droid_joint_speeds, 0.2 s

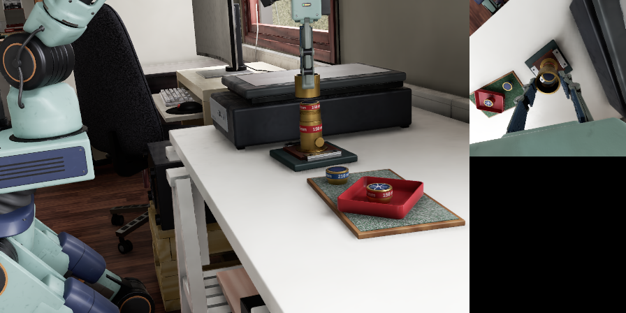R joints 37 42 55 81 -34 76 -139, 578 -34 929, -2 0 -100, 37 93 -1, 53. Torso joints 245. Base. Camera 39 -1205 1110, 28 92 -26, 95 -31 -7

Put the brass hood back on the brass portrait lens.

[-0.06, 0.06, -0.03, -0.06, -0.04, 0.00, -0.03, 0.67, 0.000, 0.000, 0.000, 0.00]
